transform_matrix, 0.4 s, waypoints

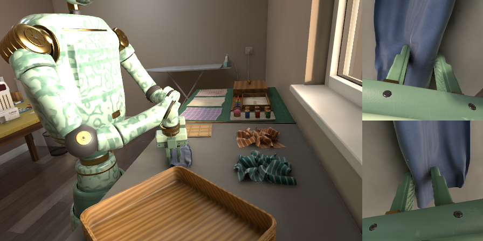R 393 -40 26, -4 14 -99, 95 31 0, 24. L 358 71 28, 2 -8 -100, -95 -32 0, 35. Base. Camera 670 -792 454, -28 90 -33, 96 27 -8
right matrix: -0.309 0.950 -0.043 0.393 0.939 0.312 0.141 -0.040 0.147 0.003 -0.989 0.026; gripper: 0.024
left matrix: 0.318 -0.948 0.023 0.358 -0.944 -0.319 -0.082 0.071 0.085 0.005 -0.996 0.028; gripper: 0.035
base: 0.000 0.000 0.000

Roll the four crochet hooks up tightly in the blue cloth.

right matrix: -0.305 0.951 -0.046 0.390 0.941 0.308 0.142 -0.041 0.150 0.000 -0.989 0.031
left matrix: 0.310 -0.950 0.022 0.356 -0.947 -0.311 -0.082 0.070 0.085 0.005 -0.996 0.033; gripper: 0.033
